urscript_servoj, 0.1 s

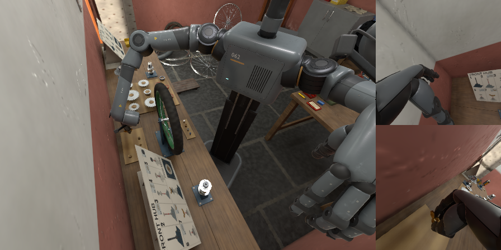R joints 58 72 -100 77 -114 70 -40, 444 -490 66, 1 1 -100, -31 -95 -1, 10, tips 16 30 124, 24 57 125, 6 55 124, -13 42 57. L joints 78 76 -34 111 82 -99 50, 561 232 641, 0 0 -100, -100 0 0, 96, tips 17 13 122, 29 -106 123, 6 -107 125, -18 -107 121. Torso joints 804. Base. Camera 757 111 892, -53 -32 -79, -56 83 5
servoj([1.0207, 1.2563, -1.7451, 1.3414, -1.9810, 1.2160, -0.6953]) # right
rq_move(228) # right
set_thumb([0.016, 0.030, 0.124]) # right
set_index([0.024, 0.057, 0.125]) # right
set_middle([0.006, 0.055, 0.124]) # right
set_ring([-0.013, 0.042, 0.057]) # right
servoj([1.3657, 1.3270, -0.5928, 1.9332, 1.4312, -1.7239, 0.8719]) # left
rq_move(0) # left
set_thumb([0.017, 0.013, 0.122]) # left
set_index([0.029, -0.106, 0.123]) # left
set_middle([0.006, -0.107, 0.125]) # left
set_ring([-0.018, -0.107, 0.121]) # left
set_torso([0.804])
set_base([0.000, 0.000, 0.0000])

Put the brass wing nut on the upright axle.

servoj([1.0903, 1.3855, -1.7346, 1.5078, -1.9825, 1.2773, -0.7245]) # right
rq_move(255) # right
set_thumb([0.018, 0.047, 0.119]) # right
set_index([0.023, 0.049, 0.122]) # right
set_middle([0.006, 0.048, 0.121]) # right
set_ring([-0.013, 0.043, 0.056]) # right
servoj([1.3646, 1.3284, -0.5918, 1.9342, 1.4318, -1.7233, 0.8718]) # left
set_base([0.000, 0.000, 0.0003])
